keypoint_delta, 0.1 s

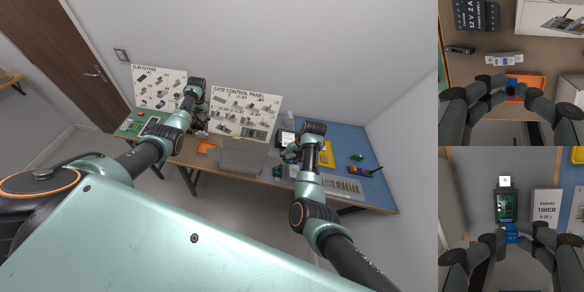R 354 659 359, 0 100 -1, 98 0 -20, 10, tips 0 -13 145, 12 14 146, -12 14 146. L -99 626 595, 0 100 0, 97 0 -24, 8, tips 0 13 145, 12 -12 145, -12 -12 146. Base. Camera 1695, 0 83 56, 100 0 0

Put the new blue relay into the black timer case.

R496543502510501498490501502t500509497i500494498m500492497 L501500500491500502507500498t500473485i500522488m500524488 B500500500
